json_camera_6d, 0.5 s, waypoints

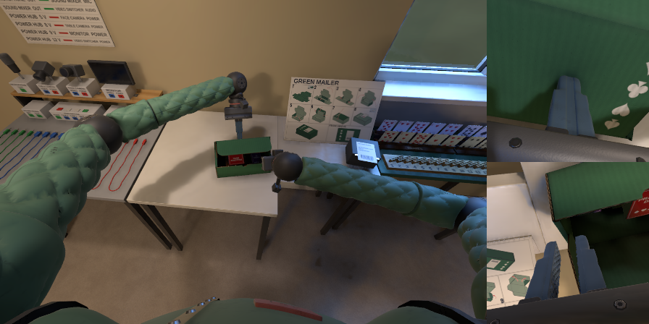R 114 -7 813, -8 -10 99, -99 7 -7, 18. L -16 -111 879, 6 94 32, -99 9 -8, 0. Base. Head 0 50. Camera 753, 0 -64 -77
{"right": {"position": [0.114, -0.007, 0.813], "rotation": [0.062, 0.993, 0.102, -0.995, 0.070, -0.073], "gripper": 0.018}, "left": {"position": [-0.016, -0.111, 0.879], "rotation": [0.103, 0.315, -0.943, -0.993, 0.092, -0.078], "gripper": 0.000}, "base": [0.000, 0.000, 0.000], "head": [-0.002, 0.872]}

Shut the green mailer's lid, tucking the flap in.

{"right": {"position": [0.068, 0.017, 0.780], "rotation": [0.106, 0.775, -0.623, -0.994, 0.082, -0.067], "gripper": 0.000}, "left": {"position": [-0.013, -0.093, 0.886], "rotation": [0.103, 0.330, -0.938, -0.993, 0.091, -0.077], "gripper": 0.000}, "base": [0.000, 0.000, 0.000], "head": [-0.003, 0.871]}
